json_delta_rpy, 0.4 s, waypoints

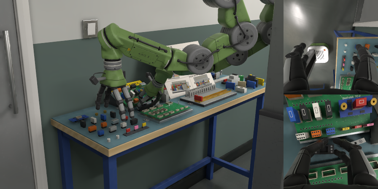R 537 108 33, 59 -10 -80, -16 -99 0, 11, tips 18 -13 147, 18 14 147, -18 15 147, -18 -55 146. L 279 518 163, 0 0 -100, 100 -4 0, 126, tips 18 74 147, 18 -74 147, -18 -74 147, -18 74 147. Base. Camera -558 1181 545, 69 -66 -29, -69 -72 -1

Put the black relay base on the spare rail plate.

{"right": {"position": {"x": -1.2, "y": -2.2, "z": 21.0}, "rotation": {"roll": 0.1, "pitch": -0.1, "yaw": 0.5}, "index": {"index_x": 0.0, "index_y": 0.4, "index_z": 0.2}, "middle": {"middle_x": 0.0, "middle_y": -10.3, "middle_z": -4.0}, "ring": {"ring_x": 0.0, "ring_y": 12.0, "ring_z": 0.8}}, "left": {"position": {"x": 0.0, "y": -0.1, "z": 0.0}, "rotation": {"roll": -0.1, "pitch": 0.4, "yaw": -0.1}}, "base": {"forward": -0.1, "left": -0.3, "turn_left": 0.0}}
